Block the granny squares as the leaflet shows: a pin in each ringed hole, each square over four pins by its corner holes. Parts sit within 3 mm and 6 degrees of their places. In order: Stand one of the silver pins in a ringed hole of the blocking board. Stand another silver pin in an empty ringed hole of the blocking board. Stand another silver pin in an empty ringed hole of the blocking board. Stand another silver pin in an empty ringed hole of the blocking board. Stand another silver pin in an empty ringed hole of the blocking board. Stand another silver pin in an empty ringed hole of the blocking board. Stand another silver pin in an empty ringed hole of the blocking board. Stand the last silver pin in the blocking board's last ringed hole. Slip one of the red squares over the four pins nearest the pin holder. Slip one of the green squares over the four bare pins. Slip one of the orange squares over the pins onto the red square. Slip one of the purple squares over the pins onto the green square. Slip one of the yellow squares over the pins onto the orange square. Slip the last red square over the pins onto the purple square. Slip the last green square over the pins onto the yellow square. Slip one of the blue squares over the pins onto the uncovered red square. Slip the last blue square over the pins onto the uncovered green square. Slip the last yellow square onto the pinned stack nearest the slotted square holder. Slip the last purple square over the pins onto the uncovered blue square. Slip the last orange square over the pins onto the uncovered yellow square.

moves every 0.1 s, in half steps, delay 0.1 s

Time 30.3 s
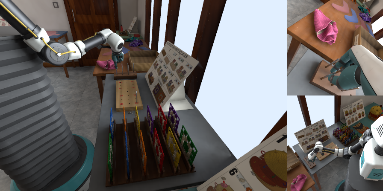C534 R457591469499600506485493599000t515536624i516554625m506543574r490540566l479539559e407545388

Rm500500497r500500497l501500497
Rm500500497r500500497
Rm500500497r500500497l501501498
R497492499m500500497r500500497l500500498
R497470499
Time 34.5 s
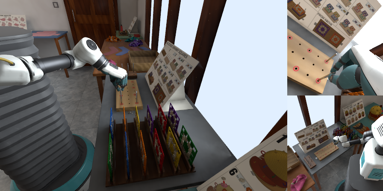C534 R477585383506600501599494515000t515538624i516554626m507545564r490542557l479541552e407530311

hold
R499498503
hold
R499500503
R498506501
R498516501
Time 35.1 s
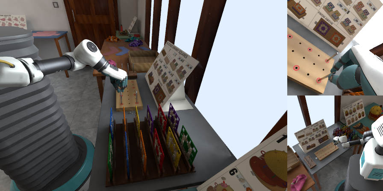C534 R477586383506600501599494515000t515538624i516554626m507545564r490542557l479541552e406531311

R498520501
R498518501t500505498i501494498
R498510501t500502499i500498499
Rt500499500i500501500
Rt500497500i499503500
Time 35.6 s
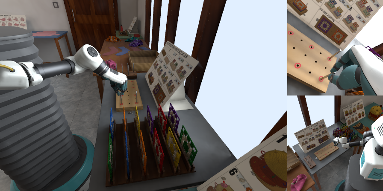C534 R477591383506600501599494515000t515537624i516554626m507545564r490542557l479541552e403534313

Rt500495500i499505500
Rt500493500i499508500m500500502r500498503l500499502
Rt500497500i499506500m500497505r500497504
Rr500499506l500499505
Rm500499504r500500505
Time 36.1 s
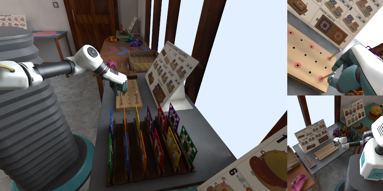C534 R477591383506600501599494515007t515531624i515561626m507544566r490541559l478540554e403534313

Rl501499504
Rm500500502r500500502l501500502
Rm500500502
Ri500499500m500500502r500500501l500500501
R499492503
R500472504m499501502
